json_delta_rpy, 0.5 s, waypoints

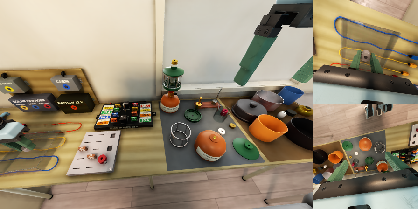R 365 -231 362, 0 0 -100, 0 100 0, 110. L 437 482 56, 0 0 -100, -5 100 0, 27. Base. Camera 211 -7 452, 73 -6 -68, -8 -100 0

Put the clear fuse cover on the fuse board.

{"left": {"position": {"x": 4.9, "y": -10.2, "z": 85.9}, "grip": 0.00}, "base": {"forward": 0.1, "left": -0.1, "turn_left": 0.0}}
